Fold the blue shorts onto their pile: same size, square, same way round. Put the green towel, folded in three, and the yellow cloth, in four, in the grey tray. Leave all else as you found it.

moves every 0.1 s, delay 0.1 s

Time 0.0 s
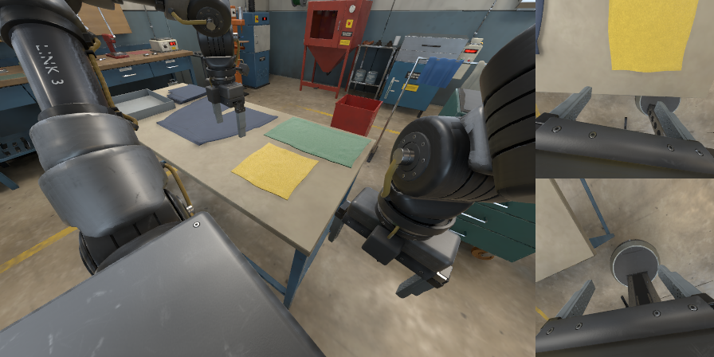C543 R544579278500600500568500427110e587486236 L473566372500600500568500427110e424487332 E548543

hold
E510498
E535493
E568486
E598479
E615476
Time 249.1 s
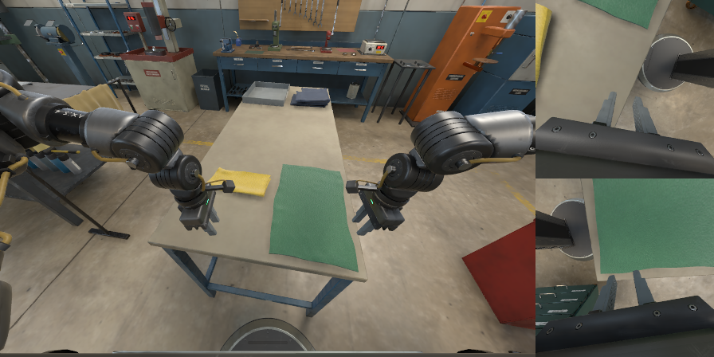C545 R567616313486599500500500600029e634525293 L464616312514599500501500400030e399530315 E500545

L501500500500501500500 B500500439
L499500500 B500500450
L498500500500500500500 B500500464
L498500500 B500500482
L498500499
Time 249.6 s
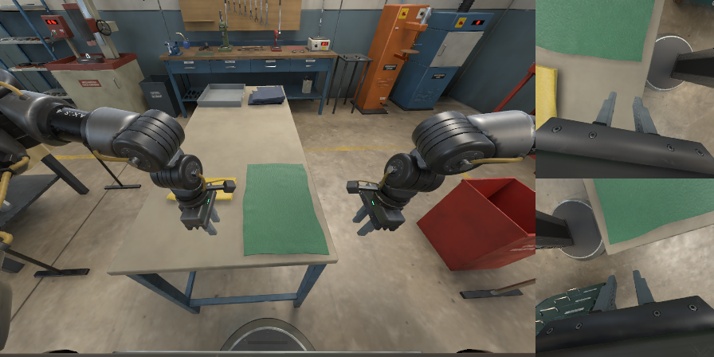C545 R567616313486599500500500600029e631525296 L464616312514599500500500400030e396530312 E500545

R498499501
hold
hold
hold
R494504499500500500510 L507504498500500500510
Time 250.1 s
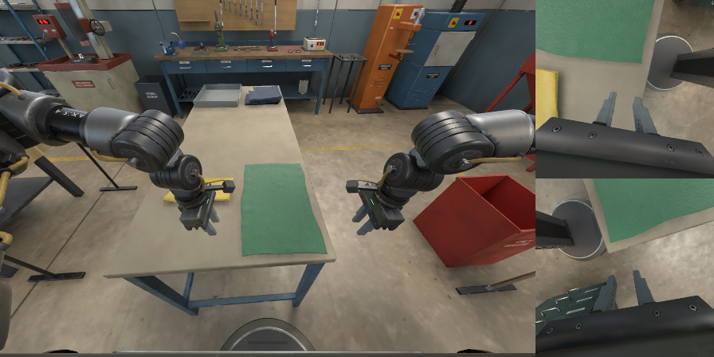C545 R567616313486599500500500600029e631525296 L464616312514599500501500400030e396530312 E500545

R487509497501500499500 L514509497501500501500
R478515496501499499500 L523515495501499502500
R472518495501499498500 L529518494501499502500
R469520494501499498500 L533520492501499502500
R469520494502499498500 L533521492502499502500
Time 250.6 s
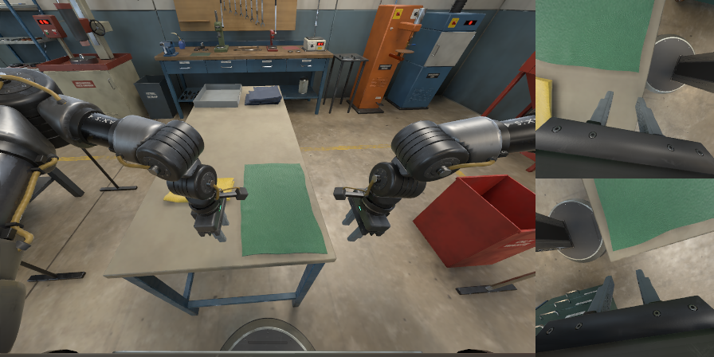C545 R558622311489599501499499600039e619528308 L474622310511599501502501400040e412535320 E500545

R469520494 L533521492502499502500
R470522493501499499500e459512525 L532522493
R479527496501499499500 L522527495501499501500
R489532498 L511532497e518523505
R496531499 L504530499e508524503
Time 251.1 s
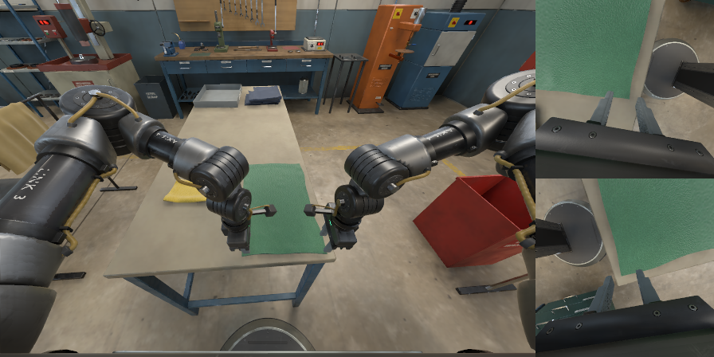C545 R544635308491600503497497600039e602537319 L488635307508600504503503400040e430545325 E500545

R500523500500500500500 L501522500e504519501
R500512500 L500512500
R500504499
hold
L500500499
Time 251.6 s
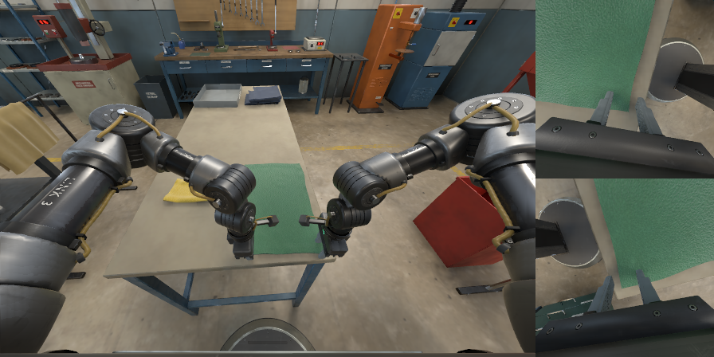C545 R544643308491600503497497600039e601542320 L489642307508600504503504400040e431550325 E500545

hold
R500502500 L500502500
R500505500 L500505500
R500508500 L500508500
R500509500 L500509500
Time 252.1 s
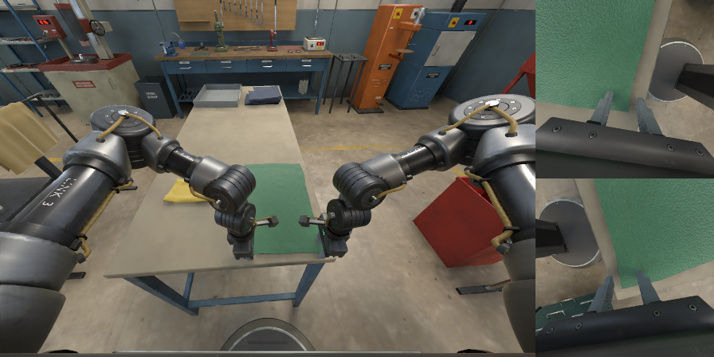C545 R544644308491600503497497600039e601544320 L489644307509600504503504400040e431551325 E500545

R500507500 L500507500
R500504500 L500504500
hold
hold
R500502501499500500487 L500502501499500500487
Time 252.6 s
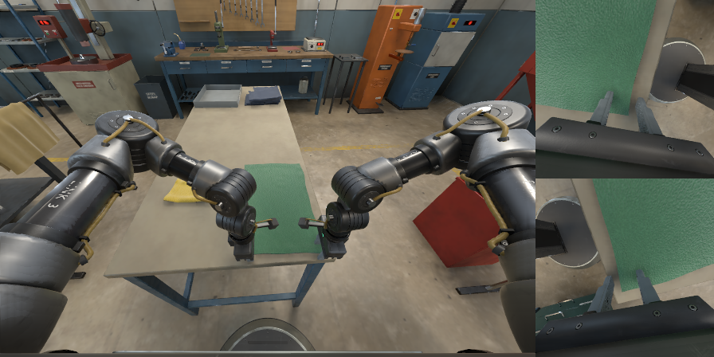C545 R544646309491600504497496600039e601546321 L489646307509600504503504400040e432553325 E500545

R500502502 L500502502
R500502503 L500502503
R500502503 L500502503
R500502503 L500502502499500500497
R500502503500500500500 L500502503500500500490
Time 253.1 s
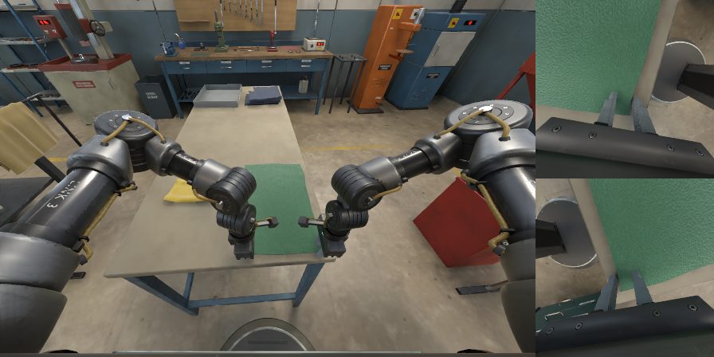C545 R544646310491600503497496600026e601545320 L489646308508600504503504400025e431553325 E500545

hold
L499502501499500500509
hold
hold
L500502500
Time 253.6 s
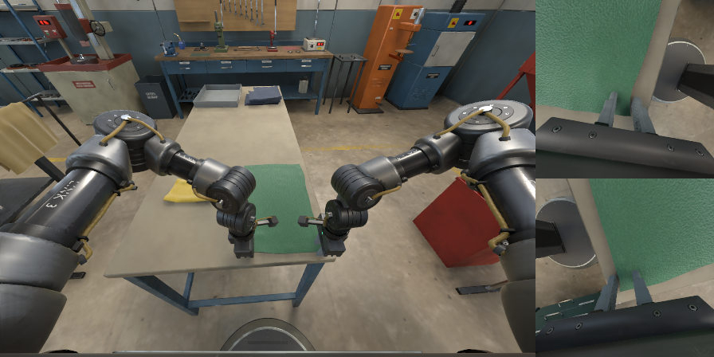C545 R544646310491600504497496600026e601545320 L489646309508600504503504400027e431553325 E500545

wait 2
R500502502500500500490 L500502502500500500490
R500502503500500500490 L500502503500500500490
R500502504499500500490 L500502503500500500490
R501503503499500500496 L499502503
R501503503 L499502502499500500496
R501503503 L499502503
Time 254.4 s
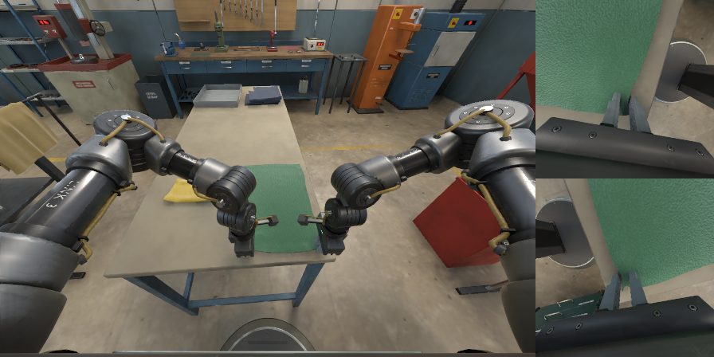C545 R544646311491600503497496600017e602545320 L489646310508600505503504400015e430553325 E500545

hold
hold
hold
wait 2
R501503503500500500493 L500503502500500500493
R501503504500500500493 L500503504500500500493
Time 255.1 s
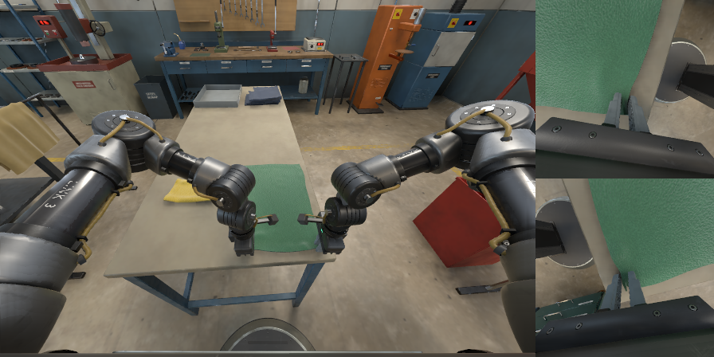C545 R544646312491600503497496600013e602545320 L489646310509600504503504400015e430553325 E500545

R501503504500500500493 L499503505500500500493
R501503503 L499503504499500500495
R501503503 L499503503500500501495
hold
R501503502500501499490
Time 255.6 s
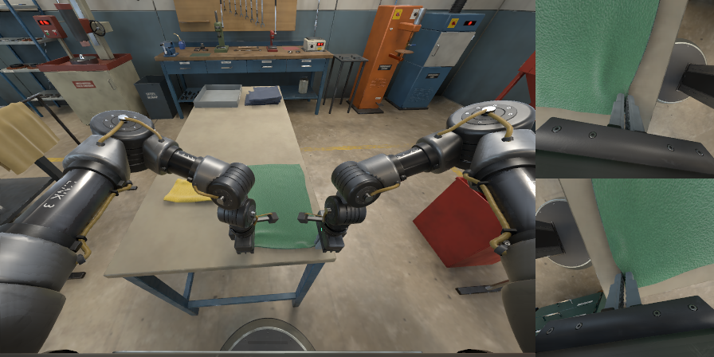C545 R544646313491600504496496600006e602545320 L489645311509600504503504400005e430553325 E500545

hold
hold
R501503501499500500500
hold
hold
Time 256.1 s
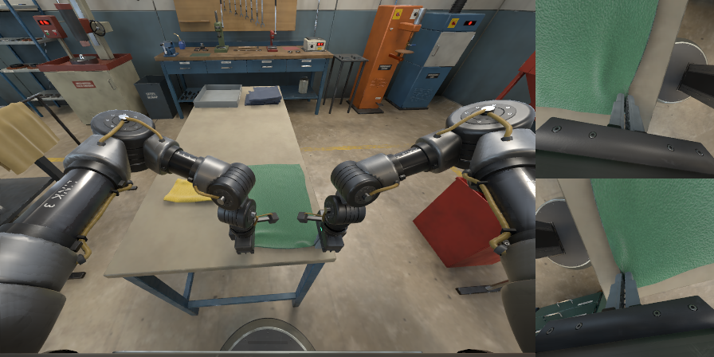C545 R544646313491600503497497600004e602545320 L489645311509600504503504400005e430553325 E500545

hold
R501497500 L499497500499500500500
R501490499 L499490500
R501480498498500500500 L499481498498500500500
R500473497498500500500 L500473496498500500500
R500469495498500500500 L500469495498500500500
